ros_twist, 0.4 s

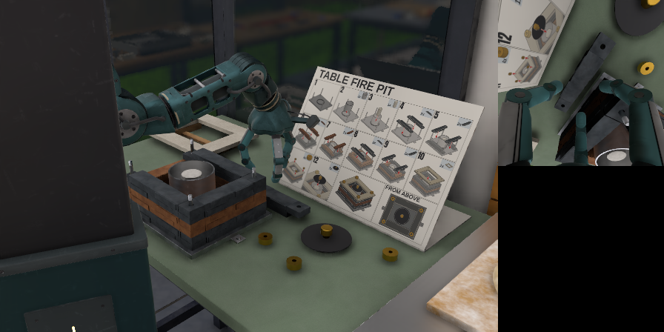R 181 -433 95, 0 1 -100, -42 91 1, 66, tips 0 -41 152, 36 21 152, -36 21 153. Base. Camera -788 -65 603, 85 -28 -44, -32 -95 -2

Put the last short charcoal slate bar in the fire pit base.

twist: {linear: {x: -0.004, y: -0.001, z: -0.029}, angular: {x: -0.01, y: 0.02, z: -0.02}}
gripper: {position: 0.066}
thumb: {thumb_x: 0.000, thumb_y: 0.000, thumb_z: 0.000}
index: {index_x: 0.000, index_y: 0.000, index_z: 0.000}
middle: {middle_x: 0.000, middle_y: 0.000, middle_z: 0.000}
cmd_vel: {linear: {x: 0.000, y: 0.000}, angular: {z: 0.000}}
